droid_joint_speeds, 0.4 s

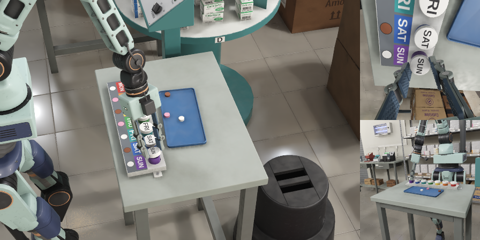R joints 7 28 -8 131 -43 14 -87, 409 -166 66, 12 -27 -96, 91 41 -1, 39. Torso joints 422. Camera 226 -1313 1329, 16 69 -71, 97 -24 -1

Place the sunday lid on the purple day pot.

[0.91, 0.09, 0.72, -0.29, 0.81, 0.37, -1.12, 0.77, 0.000]
